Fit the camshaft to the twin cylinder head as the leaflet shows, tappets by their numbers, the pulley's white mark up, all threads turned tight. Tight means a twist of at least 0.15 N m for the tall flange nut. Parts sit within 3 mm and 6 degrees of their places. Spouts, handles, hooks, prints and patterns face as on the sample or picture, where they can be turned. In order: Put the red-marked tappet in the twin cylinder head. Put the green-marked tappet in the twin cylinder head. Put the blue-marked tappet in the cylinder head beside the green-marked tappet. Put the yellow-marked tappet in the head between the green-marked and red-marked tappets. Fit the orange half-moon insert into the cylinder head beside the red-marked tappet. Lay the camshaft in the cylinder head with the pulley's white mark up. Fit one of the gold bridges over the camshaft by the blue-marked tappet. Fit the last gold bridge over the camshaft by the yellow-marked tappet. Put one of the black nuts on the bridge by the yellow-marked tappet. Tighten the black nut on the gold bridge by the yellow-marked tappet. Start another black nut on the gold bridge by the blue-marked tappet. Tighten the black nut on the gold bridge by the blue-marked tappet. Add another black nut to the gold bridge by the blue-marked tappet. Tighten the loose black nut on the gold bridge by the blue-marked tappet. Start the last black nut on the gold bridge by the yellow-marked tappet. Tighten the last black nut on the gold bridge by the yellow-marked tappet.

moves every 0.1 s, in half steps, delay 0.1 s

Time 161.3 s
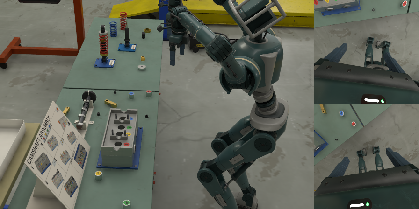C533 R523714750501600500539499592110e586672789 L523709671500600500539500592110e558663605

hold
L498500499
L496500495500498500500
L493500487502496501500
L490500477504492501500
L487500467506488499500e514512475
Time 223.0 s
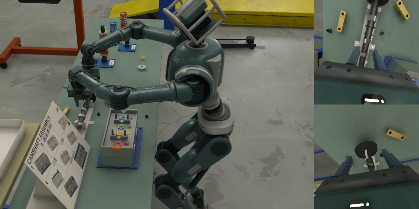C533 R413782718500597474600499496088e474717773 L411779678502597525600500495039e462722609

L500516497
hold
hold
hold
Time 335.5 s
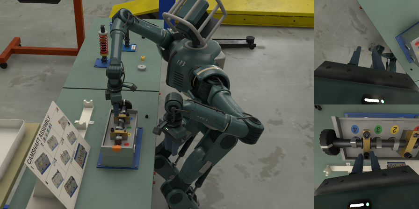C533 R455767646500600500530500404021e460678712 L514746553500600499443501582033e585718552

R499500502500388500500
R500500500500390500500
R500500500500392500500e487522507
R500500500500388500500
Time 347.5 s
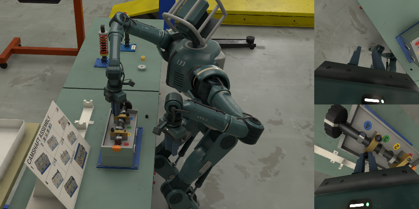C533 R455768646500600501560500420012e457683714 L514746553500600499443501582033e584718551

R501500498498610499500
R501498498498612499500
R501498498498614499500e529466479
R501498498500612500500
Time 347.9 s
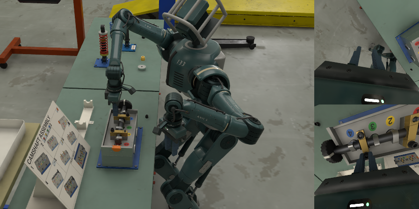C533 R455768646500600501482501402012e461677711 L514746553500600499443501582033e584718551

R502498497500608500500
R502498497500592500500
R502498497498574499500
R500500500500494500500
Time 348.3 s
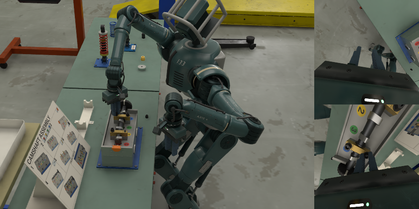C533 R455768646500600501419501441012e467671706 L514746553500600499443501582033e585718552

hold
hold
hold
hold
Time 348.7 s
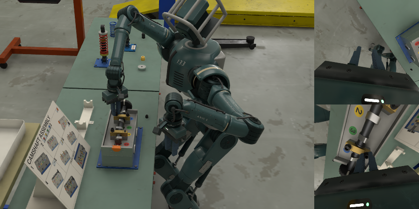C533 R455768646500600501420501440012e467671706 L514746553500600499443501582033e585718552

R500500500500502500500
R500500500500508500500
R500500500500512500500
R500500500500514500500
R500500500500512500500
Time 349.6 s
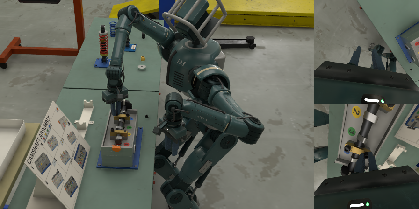C533 R455768646500600501416501446012e468671706 L514746553500600499443501582033e585718552

hold
hold
hold
hold
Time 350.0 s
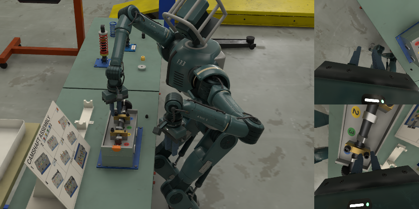C533 R455768646500600501415501447022e468671706 L514746553500600499443501582033e585718552

R500484500 L497502518500506500500
R499468504 L494504538500514500496
R498454526 L488506569500524500500
R494448554 L484510593500534500500
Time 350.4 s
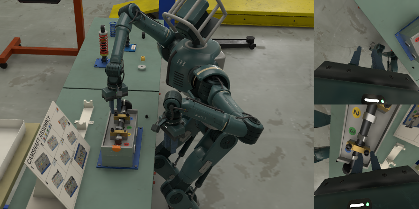C533 R455764647500600501415501447022e469669707 L513747558500600499449501586029e584718551

R489452577 L483514608500540500500
R487462593e500476596 L483516611500540500500
R485472602e485498615 L482518612501540498500
R485480605e476520627 L479520613501540498500
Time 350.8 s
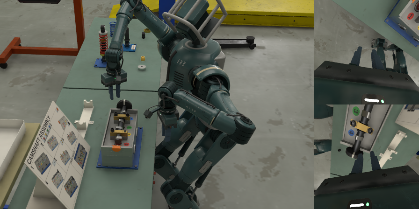C533 R452754664500600501415500447022e470662723 L509750581500600499476501597029e576716549

R485486605e482530625 L481522611503540500500
R484488603e490538621 L482524609502540501500
R485490605e495554625 L482526609500540500500e377480506
R484496606e501566624 L477526609501540498500e364480520
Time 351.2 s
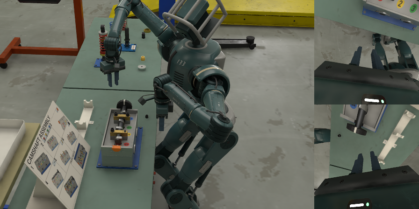C533 R449751686500600500415500447022e466668751 L505755605500600499506501600029e555713547

R484500606e513570615 L479526607501540498500e360486534
R485500605e523568605 L483530605502538501500e364494552
R484502606e532574600 L483532608502540501500
R484506606e542570587 L481532607502540501500
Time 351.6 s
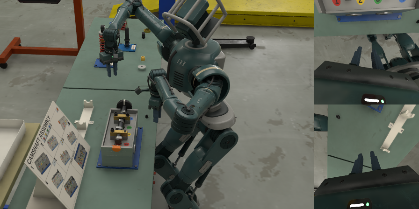C533 R446750708500600500415500447022e468683776 L501761628500600499535501594029e525710554

R485510605e549570580 L483534605502540501500
R488510604e551574569 L483534605502540501500
R489516607e557574564 L481536607500542500500
R488520604e558564552 L480538605500542500500
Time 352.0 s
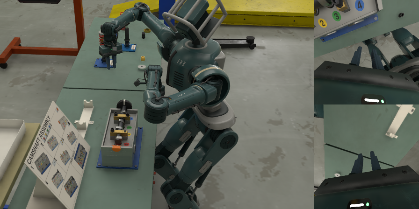C533 R443752731500600500416500447022e479699794 L498768651500600500561500579029e499712573

R488522594 L481540604502540501500
R491522581 L482544602502540501500
R492518560 L482550602502540501500
R495512536 L481552597502540501500
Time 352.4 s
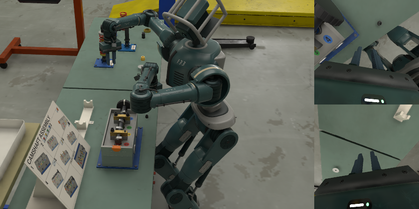C533 R440757750500600500415500447022e490712804 L494777674500600500582500557029e485717596

R498506516 L483558585502538501500
L486562567502534501500
L491554538502522501500
L495542514500512500500
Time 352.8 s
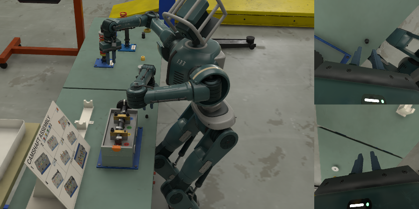C533 R440758753500600500416500446022e493715805 L491790691500600500594500534029e480724615

L499526502
L498512499
L498504499
hold
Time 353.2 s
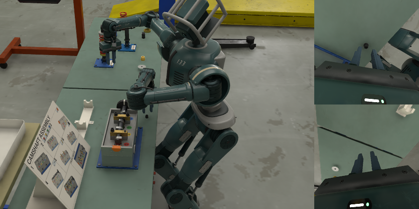C533 R440758753500600500416500446022e493715805 L491795691500600500595500531029e480728617

hold
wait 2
L500504500500488500500
L500510500500476500500e500502500
L497516500500466500500
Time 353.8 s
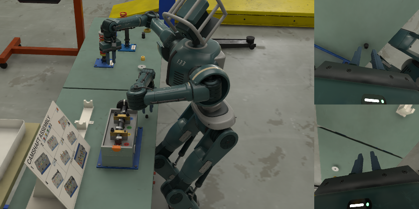C533 R440758753500600500416500446022e493714805 L491795691500600500594500534029e480728617

L497516500502464501500
L499516502502462501500
L500518500500464500500
L500522500500474500500
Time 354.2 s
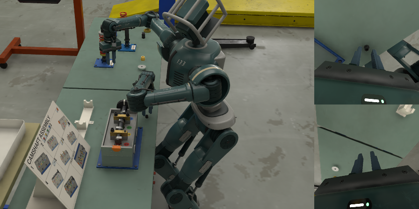C533 R440758753500600500416500446022e493715805 L490798691499600501582500557029e481730617

L500522500500488500500
L500514500500494500500
L500504500
hold
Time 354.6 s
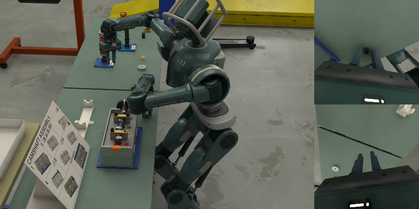C533 R440758753500600500416500446022e493715805 L490802691499600501574500567029e481733617

L500500500500502500471
hold
hold
hold
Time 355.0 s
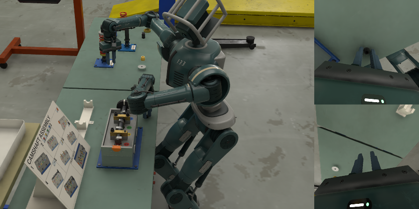C533 R440758753500600500416500446022e493715805 L490802691499600501574500567017e481733617

hold
hold
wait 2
L500482500
L498462499500498500500
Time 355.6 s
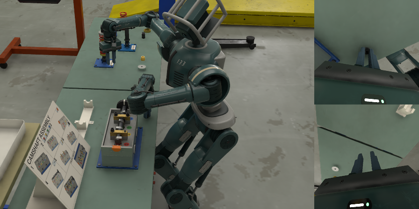C533 R440758753500600500416500446022e493715805 L490802691499600501574500567012e481733617

L495440496500490500500
L490422493500478500500
L479410481500462500500
L466406469500450500500e501452463
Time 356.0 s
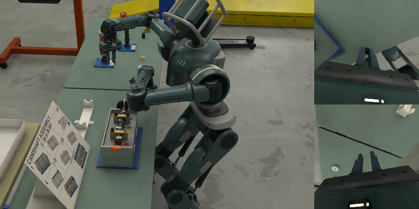C533 R440758753500600500416500446022e493715805 L489788690499600501566500575012e481728615

Re501500498 L459408461500444500500e504448458
L458406456500440500500
L459410451500440500500
L460412447500442500500
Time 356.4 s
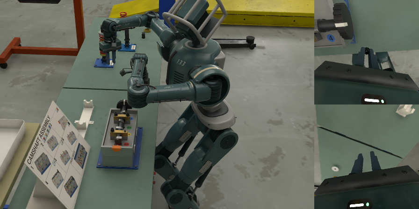C533 R440758753500600500416500446022e493715805 L480768681499600501529500596012e481717606

L463414444500442500500
L465416443500442500500
L466416439500440500500
L470420434498442499500e532438454
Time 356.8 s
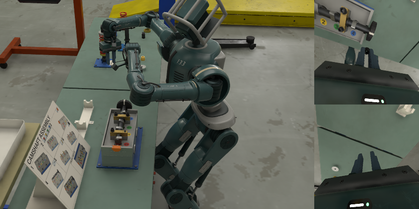C533 R440758753500600500416500446022e493715805 L472749669499600501485499599012e485708596

L472422428501442498500e543430447
L474426425500442500500e545440451
L479430419500442500500e552440452
L483438414500442500500e555450451
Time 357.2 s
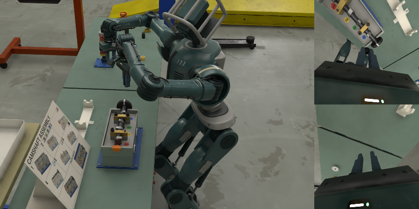C533 R440758753500600500416500446022e493715805 L466733653499600500445499583012e494695586

L489450406500442500500e556470447
R500500500 L495470401500442500500
L501500400500442500500
L507532405498442499500
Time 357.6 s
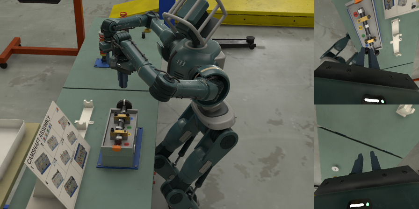C533 R440758753500600500416500446022e493715805 L464724632499600501414499552012e506688574

L510566424498442499500
L510590444500442500500
L508600463500442500500
L505604476500442500500e518536476
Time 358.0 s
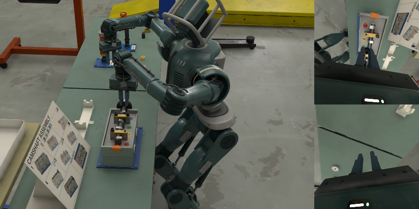C533 R440758753500600500416500446022e493715805 L466739617499600500401499511012e516695563

L503600487500446500500
L502590494500454500500
L501568498500468500500
L500544500500486500500
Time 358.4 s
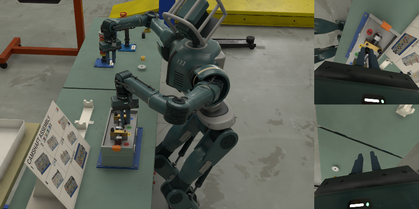C533 R440758753500600500416500446022e493715805 L467760615500600500404499474012e518703559

L498524499500496500500
L500512500
L500504500
hold
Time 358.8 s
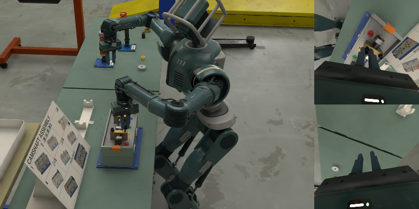C533 R440758753500600500416500446022e493715805 L467765615500600500405500470012e518706558

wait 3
L498500499
L497504498501500498500
L497508498
L498508499
L500508500
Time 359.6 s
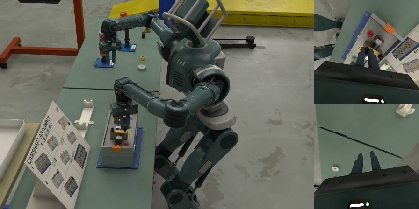C533 R440758753500600500416500446022e493715805 L466765614500600500405500470012e517707558

L500510500501500498500
L500510500
L500510500
L500508500
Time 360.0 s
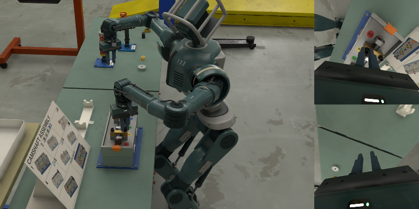C533 R440758753500600500416500446022e493715805 L466767615501600501405501470012e517708558

hold
hold
L500504497500544500500
L500504497500590500500e500500500
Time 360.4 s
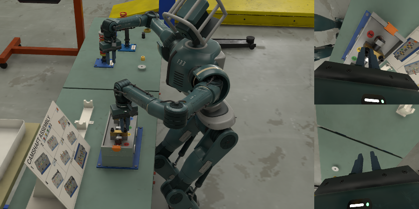C533 R440758753500600500416500446022e493715805 L466768615501600501405501470012e517708558

L500504497500610500500
L500504497502612501500
L500504497502612501500e501506498
L498504499502614501500
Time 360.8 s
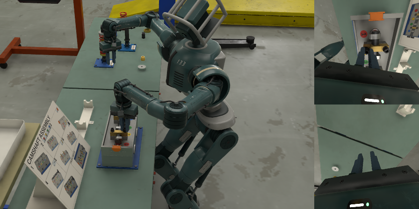C533 R440758753500600500416500446022e493715805 L467768615501600500409501541012e517709558

L498504499502612501500
L498504499502612501500e501506498
L498504499503612500500
L498504499503612500500
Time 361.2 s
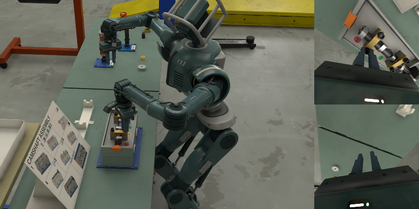C533 R440758753500600500416500446022e493715805 L467768615501600499468501595012e517710558

L498504499504612501500e504504498
L497504500504612501500
L497504500503614500500
L497504500503612500500
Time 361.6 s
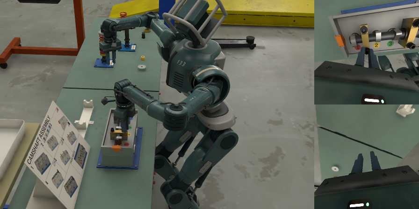C533 R440758753500600500416500446022e493715805 L467768614501600499548500588012e517710558

L499504502503614500500e502502497
L499504502503612500500
L499504502504614498500
L499504502504614498500
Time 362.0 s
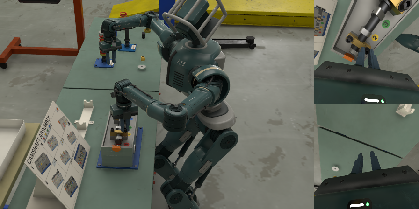C533 R440758753500600500416500446022e493715805 L467768614501600499597500525012e517711558

L499504502504614498500e501504498
L500504503504612498500
L502504501504612498500
L502504501504614498500e500506500
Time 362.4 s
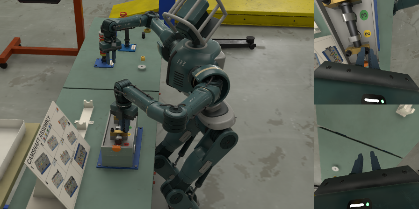C533 R440758753500600500416500446022e493715805 L466768614500600499584499446012e516712558

L502504501504614498500
L502504501504610498500
L502504501504592498500e500504500
L502504501501574498500
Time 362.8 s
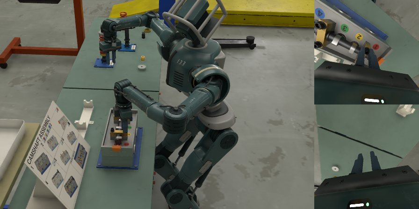C533 R440758753500600500416500446022e493714805 L466768614500600500518500402012e516714558

L503504500501548498500
L503504500501526498510
L503504500501510498509
hold
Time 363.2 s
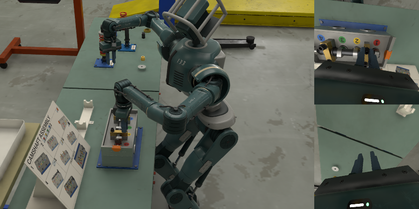C533 R440758753500600500416500446022e493714805 L466768615500600500480500402014e516714558

hold
L500500500501492498500
L500498500500454500500
L500498500500414500500e503492500
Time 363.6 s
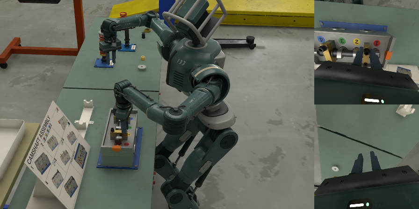C533 R440758753500600500416500446022e493714805 L467769614501600500481501402021e517714558

L500498500498394499500
L500498500498390499500
L499498502498388499500
L500500500498388499500e500492500
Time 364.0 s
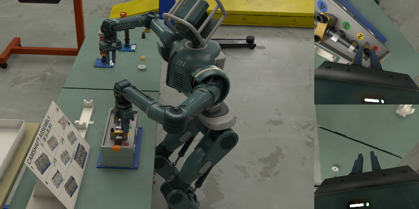C533 R440758753500600500416500446022e493715805 L467768614501600500550500413021e517713558

L500498500498388499500
L500498500498388499500
L500500500498388499500
L500500500498390499500e499494502
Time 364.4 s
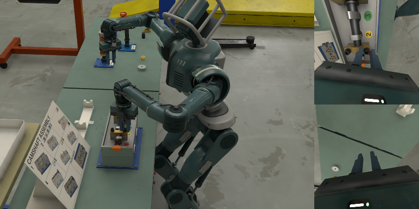C533 R440758753500600500416500446022e493715805 L467768615501600500597499478021e517712558

L500500500498388499500
L500500500498388499500
L500500500498388499500
L500500500497388500500e503488500
